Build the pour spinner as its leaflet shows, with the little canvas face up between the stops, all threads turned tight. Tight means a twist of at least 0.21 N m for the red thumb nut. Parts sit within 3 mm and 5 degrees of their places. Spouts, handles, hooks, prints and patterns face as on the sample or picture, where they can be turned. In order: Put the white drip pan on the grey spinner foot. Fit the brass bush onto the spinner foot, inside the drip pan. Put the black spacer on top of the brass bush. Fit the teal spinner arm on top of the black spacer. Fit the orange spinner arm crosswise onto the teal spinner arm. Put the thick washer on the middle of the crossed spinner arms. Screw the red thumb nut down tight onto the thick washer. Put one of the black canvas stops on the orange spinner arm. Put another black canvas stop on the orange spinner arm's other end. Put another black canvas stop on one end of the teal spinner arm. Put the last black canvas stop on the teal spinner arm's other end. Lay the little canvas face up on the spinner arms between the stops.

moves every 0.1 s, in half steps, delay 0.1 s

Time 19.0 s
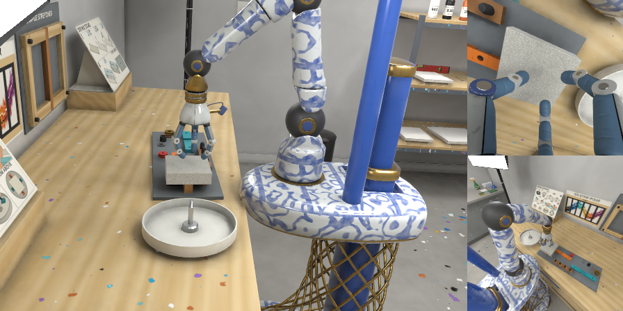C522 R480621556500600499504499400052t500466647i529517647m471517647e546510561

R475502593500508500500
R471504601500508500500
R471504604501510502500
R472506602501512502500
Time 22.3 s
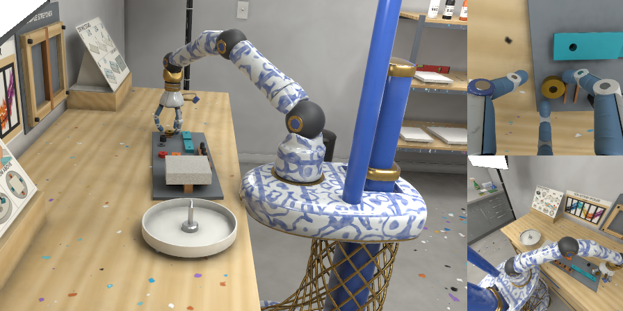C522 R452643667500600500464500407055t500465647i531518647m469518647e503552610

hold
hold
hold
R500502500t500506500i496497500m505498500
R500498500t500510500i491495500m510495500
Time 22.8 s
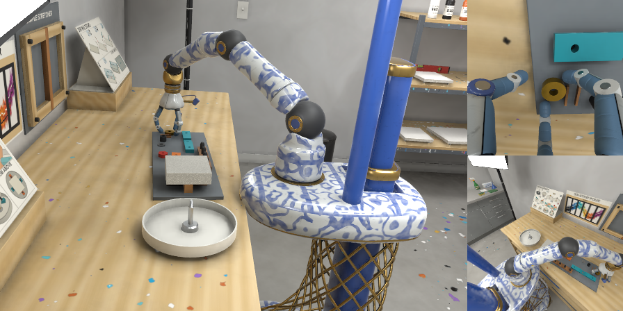C522 R452645667500600500464500407055t500465647i531518646m469518646e503553610

Rt500504499i495497499m505497499
Rt500509497i488493496m512493496
Rt500514494i482490492m517490492
Rt500515495i481490492m518490492
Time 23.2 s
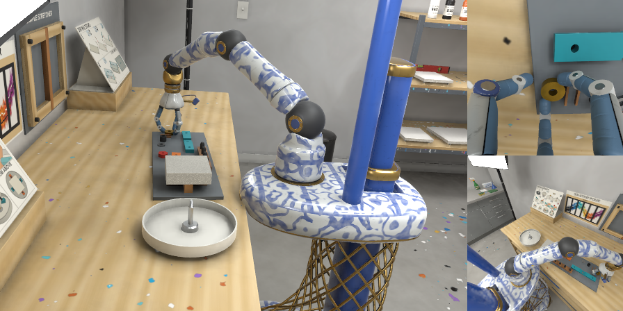C522 R452644667500600500464500407036t500475645i524513645m477512645e503553610

hold
Rt500503499
R500496497
R502476496
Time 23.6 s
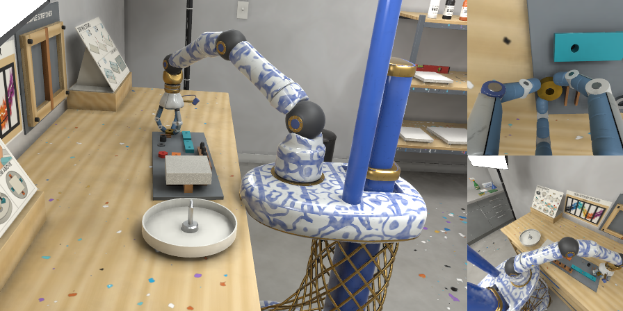C522 R452644667500600500464500407026t500484642i522508644m477508644e503553610

R503454487
R508440462m517496493
R513436433
R518444411e524424431
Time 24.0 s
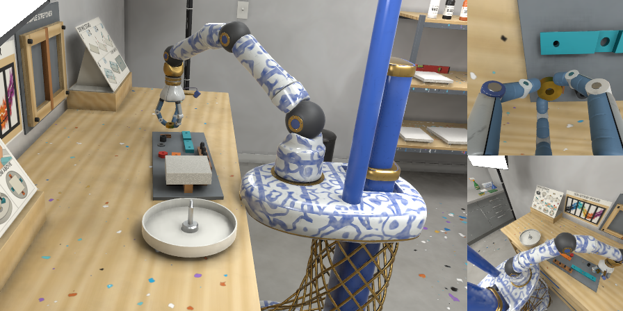C522 R453634661500600500464500407026t500484642i522508644m477508644e505546606

R520456401
R522466397
R523472394
R523478394m518497493
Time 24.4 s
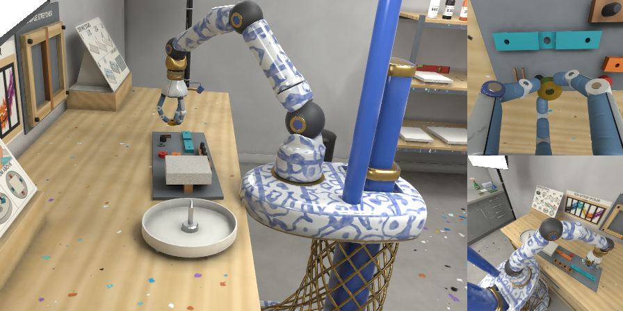C522 R458625639499600500464500407026t500484642i522508644m477508644e512530591

R521482393
R521484393
R523486391500500497500
R523488391
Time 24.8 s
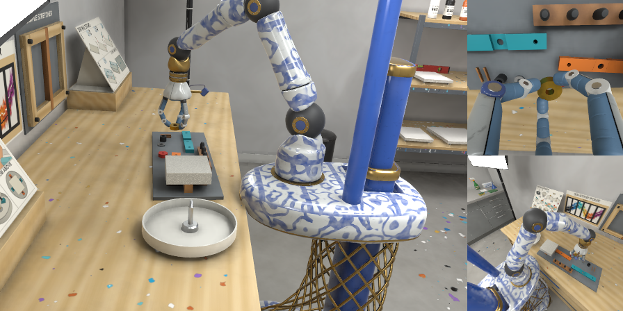C522 R462622616499600500464500407026t500484642i523508644m477508644e521520579

R523490391
R523492394
R523492394i482496493
R521492393
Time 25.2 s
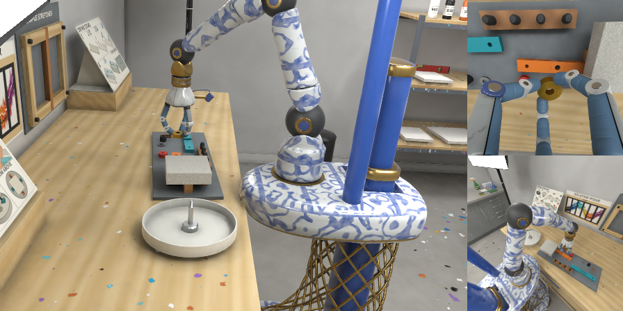C522 R467620592499600501463500407026t500484642i523508644m477508644e531514569

R521494393
R521496396i482497493
R521498393
R521498393
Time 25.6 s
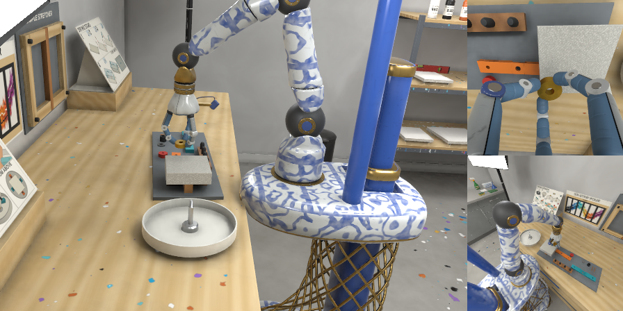C522 R471619568499600501463500407026t500484642i522508645m477508644e539512563

R521498393
R523500394
R521500393
R520502394
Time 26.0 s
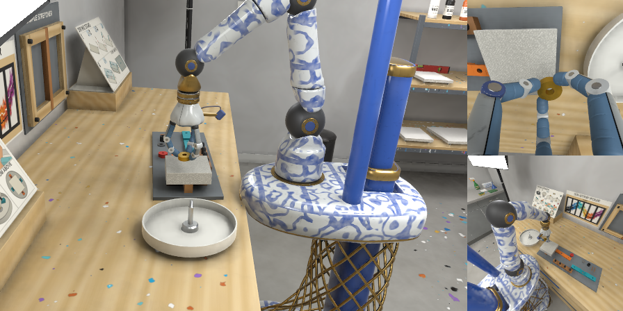C522 R476619544499600501463500407026t500484642i522508645m477508644e542511559

R521502396
R520502394
R521504393
R521506393
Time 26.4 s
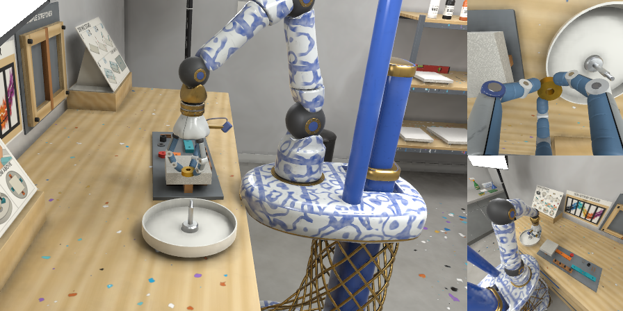C522 R480620520499600500463500407026t500484642i522508645m477508644e540512555

R521508398
R516510418m518497493
R510510443
R505506471
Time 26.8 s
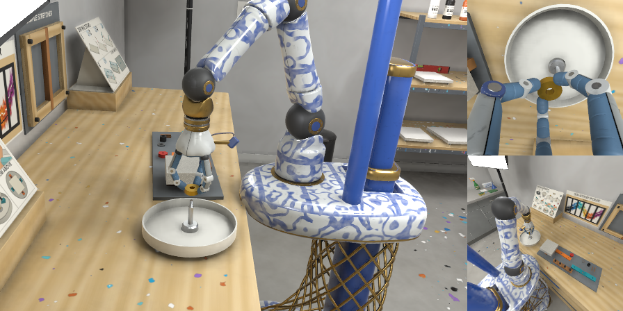C522 R484622500499600500463500407026t500484642i522508645m477508644e535514548

hold
hold
hold
R497502497497500503500
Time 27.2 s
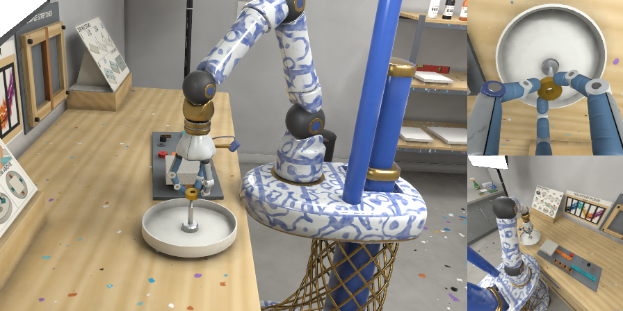C522 R485622498499600500463500407026t500484642i522508645m477508644e533515546

R498506494494500502500
R499508496493500503500
R499514498494500505500m518498493
R499524498i481497493
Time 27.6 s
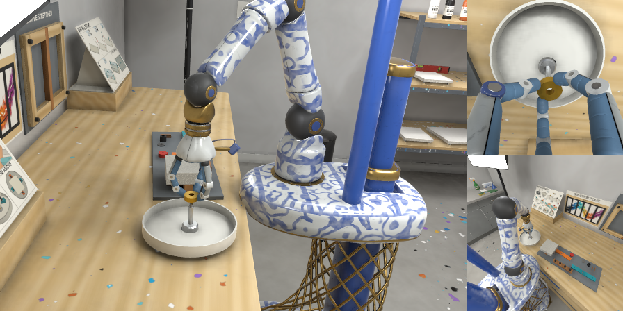C522 R484624497497600496463495407026t500484642i522508645m477508644e533514546

R499534498
R500554500
R501566502
R500556500
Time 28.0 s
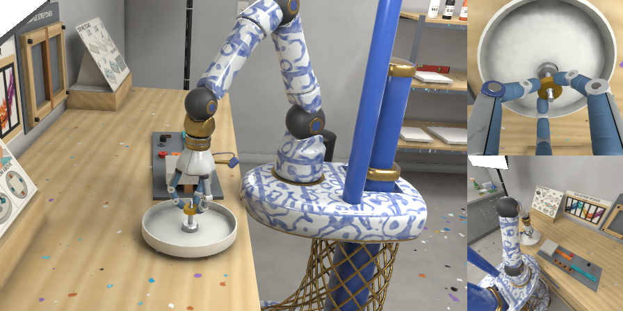C522 R484634497496600495464494407026t500484642i523508645m477509644e529516544

R500536500
R500516500
R500504500
Ri481498492
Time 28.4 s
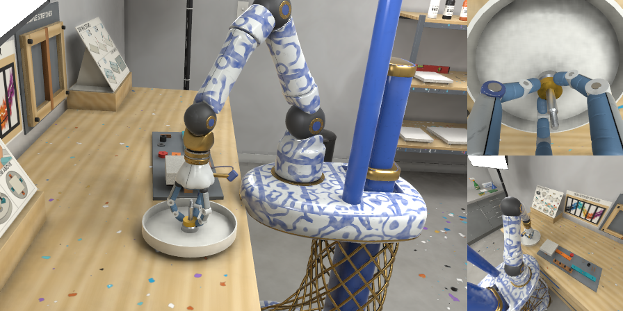C522 R484641497496600495464494407026t500484642i522508645m477509644e525519541

R500502500
R500500500
Ri481498493
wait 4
Rt500502500
R500500500
Ri482496493m517496494
Rt500501499i491499497m509499497
Rt500500499i499500500m501500500
Rt500499500i501501500m499501500
Rt500498500i501501500m499501500
Rt500497500i501501500m499501500
Rt500496500i502502500m498502500
Rt500488503i507507501m493507501
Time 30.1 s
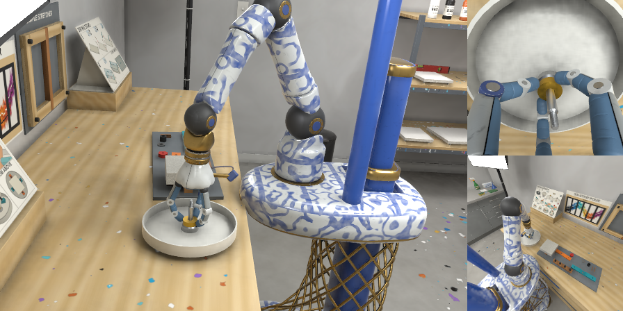C522 R484641497496600495464494407032t500482642i525509645m475509645e525519541

Rt500486503i507508501m493508501
Rt500488503i504506501m496506501
Rt500493502
Rt500496501
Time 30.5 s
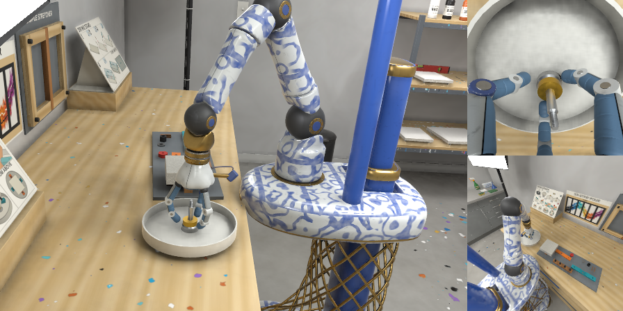C522 R484641497496600495464494407052t500468645i531517646m469517646e525519541

Rt500499501i500501501m500501501
R500490503t500504501i496499501m504499501
R498474507t500504500
R494464528t500505500i496497500m505497500
R485462558t500504500i496497500m505497500
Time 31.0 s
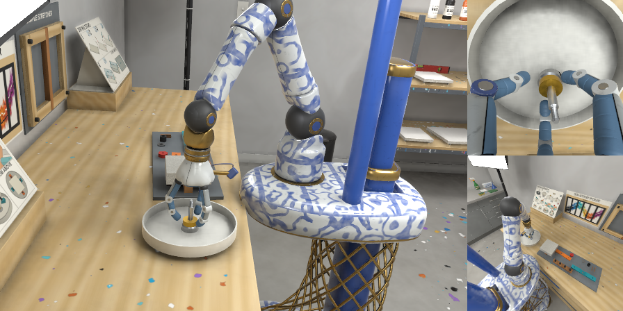C522 R484638497496600495464494407049t500469647i528517647m471517647e526518542

R479464582t500505499i495496498m505496498
R476464591502500499500t500502500i498499500m502499500
R476466597i499500500
R474470598
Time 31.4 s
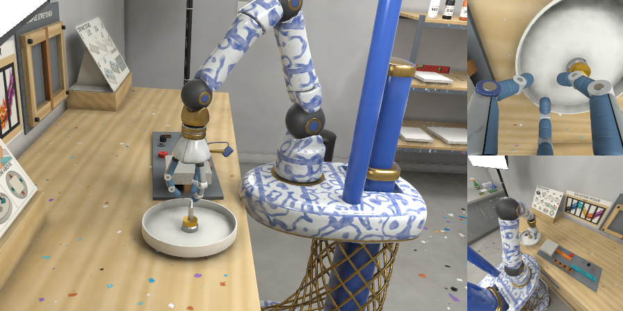C522 R480630514496600495464494407038t500473646i524513646m477513646e533514551

R474472598502500499500
R474474598
R472476599
R474480601504500499500
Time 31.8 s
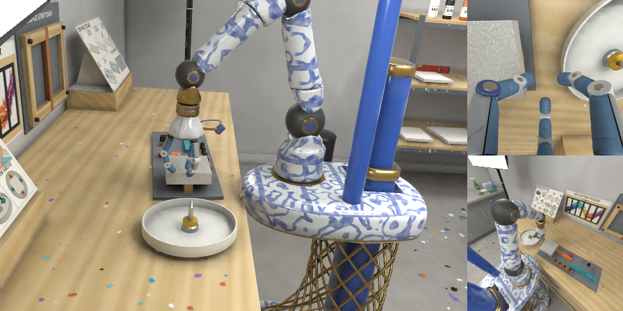C522 R474623536497600495464494407039t500473647i524514647m476514647e539512558

R474482601
R472484602
R472486602
R472490602
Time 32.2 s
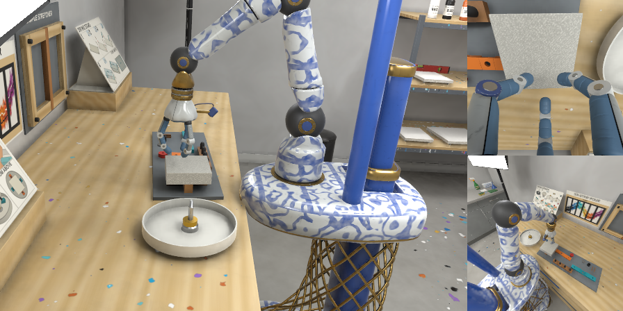C522 R469619558498600496464496407039t500473647i524514647m476514647e538512562

R472494602504500499500
R472496602
R472500602
R474504601
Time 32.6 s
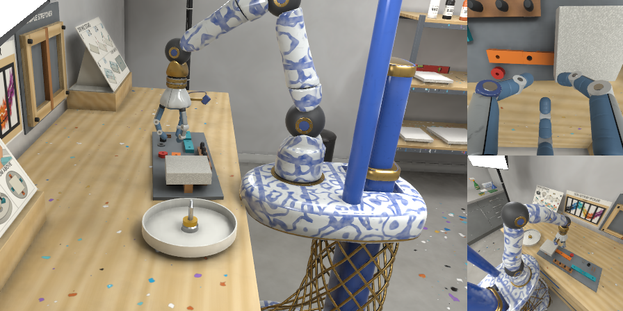C522 R463617581498600498464497407039t500473647i524514647m476514647e533514567

R475508603
R473512604503500500500
R474518601
R472524599
